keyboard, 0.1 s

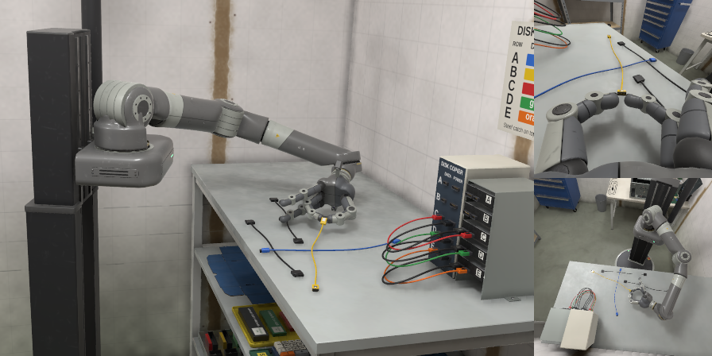R 181 572 1730, -30 37 -88, -95 -5 30, 7, tips 0 -18 158, 30 115 166, 0 12 161, -30 117 163. Base. Camera 613, 1 26 97, 100 -5 0

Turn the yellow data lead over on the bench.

> x1 thumb 0 -2 1 index 0 -2 2 middle 0 0 1
